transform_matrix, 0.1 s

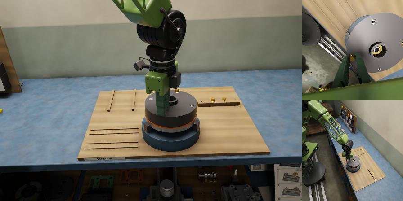R 745 -127 129, 0 0 -100, 99 13 0, 19. Base. Camera 218 -441 538, 71 48 -51, 54 -84 -4
matrix: -0.133 0.991 0.001 0.745 0.991 0.133 0.000 -0.127 0.000 0.001 -1.000 0.129; gripper: 0.019
base: 0.000 0.000 0.000

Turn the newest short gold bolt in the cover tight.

matrix: -0.428 0.904 0.001 0.745 0.904 0.428 0.001 -0.127 0.000 0.001 -1.000 0.129
